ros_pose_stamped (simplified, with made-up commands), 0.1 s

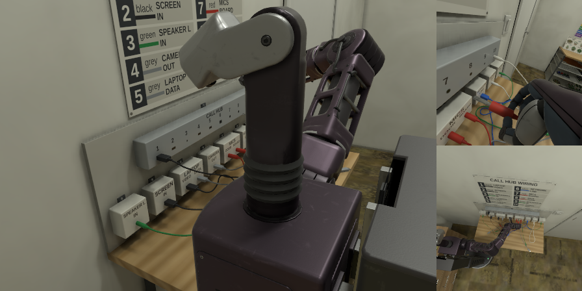R 365 -613 1071, 42 -1 -91, -3 -100 0, 2, tips 14 29 90, 15 49 91, 5 38 53, -8 36 47, -18 35 43. Base. Camera -82 302 1422, 51 -76 -40, -84 -54 -5
pose: {position: {x: 0.3649, y: -0.6128, z: 1.0712}, orientation: {x: 0.977, y: -0.017, z: 0.215, w: 0.003}}
gripper: {position: 0.0020}
thumb: {thumb_x: 0.0136, thumb_y: 0.0290, thumb_z: 0.0897}
index: {index_x: 0.0152, index_y: 0.0495, index_z: 0.0911}
middle: {middle_x: 0.0055, middle_y: 0.0377, middle_z: 0.0529}
ring: {ring_x: -0.0081, ring_y: 0.0360, ring_z: 0.0469}
little: {little_x: -0.0184, little_y: 0.0353, little_z: 0.0426}
base: {forward: 0.0000, left: 0.0000, turn_left: 0.000}

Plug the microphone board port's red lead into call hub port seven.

pose: {position: {x: 0.3645, y: -0.6127, z: 1.0711}, orientation: {x: 0.977, y: -0.018, z: 0.215, w: 0.003}}
gripper: {position: 0.0000}
thumb: {thumb_x: 0.0177, thumb_y: 0.0509, thumb_z: 0.0752}
index: {index_x: 0.0206, index_y: 0.0276, index_z: 0.0750}
middle: {middle_x: 0.0055, middle_y: 0.0372, middle_z: 0.0535}
ring: {ring_x: -0.0082, ring_y: 0.0361, ring_z: 0.0467}
little: {little_x: -0.0179, little_y: 0.0345, little_z: 0.0433}
base: {forward: 0.0000, left: -0.0002, turn_left: 0.000}
